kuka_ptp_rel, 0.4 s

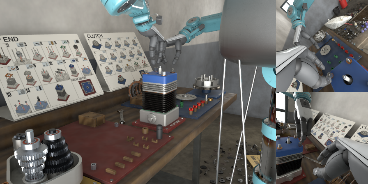R joints 49 4 -28 36 79 -71 -53, 515 -30 211, -32 39 -86, 52 84 19, 21, tips 15 29 125, 21 65 125, 4 65 125. L joints 48 34 -62 92 68 -57 -22, 456 92 225, 0 1 -100, -39 92 1, 12, tips 16 -28 125, 15 -66 126, 6 -43 74. Torso joints 511. Base. Camera -312 704 340, 80 -55 -23, -57 -82 -1

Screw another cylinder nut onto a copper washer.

R: PTP_REL {A1 -0.26, A2 0.09, A3 -0.08, A4 0.68, A5 -0.12, A6 0.03, A7 0.42}
R: GRIP(20.7)
L: PTP_REL {A1 -4.09, A2 7.01, A3 2.05, A4 9.44, A5 -6.29, A6 1.76, A7 11.65}
L: GRIP(10.6)
L: SET_thumb({thumb_x -0.9, thumb_y -1.1, thumb_z 0.0})
L: SET_index({index_x 0.0, index_y 1.1, index_z 0.1})
